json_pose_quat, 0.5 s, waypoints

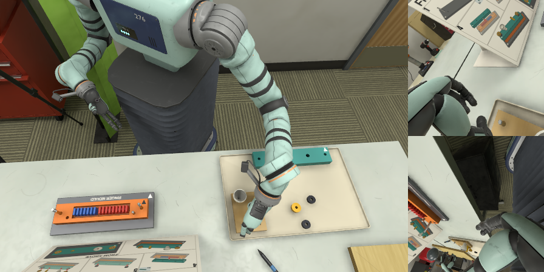R 307 -18 133, 43 87 24, -21 36 -91, 81, tips 13 -10 103, 18 89 104, 3 90 105. L 367 501 84, 0 0 -100, -100 -7 0, 11, tips 15 -23 90, 14 -57 92, 5 -36 62. Base. Camera 550 440 792, -45 -21 -87, -47 88 3
{"right": {"position": [0.307, -0.018, 0.133], "rotation": [0.788, -0.564, 0.245, -0.044], "gripper": 0.081, "thumb": [0.013, -0.010, 0.103], "index": [0.018, 0.089, 0.104], "middle": [0.003, 0.090, 0.105]}, "left": {"position": [0.367, 0.501, 0.084], "rotation": [0.002, 0.731, -0.682, 0.001], "gripper": 0.011, "thumb": [0.015, -0.023, 0.090], "index": [0.014, -0.057, 0.092], "middle": [0.005, -0.036, 0.062]}, "base": [0.000, 0.000, 0.000]}

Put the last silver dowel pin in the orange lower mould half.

{"right": {"position": [0.307, -0.018, 0.134], "rotation": [0.788, -0.564, 0.244, -0.044]}, "left": {"position": [0.367, 0.502, 0.016], "rotation": [0.002, 0.729, -0.685, -0.001], "thumb": [0.014, -0.022, 0.090], "index": [0.014, -0.056, 0.091], "middle": [0.005, -0.036, 0.061]}}
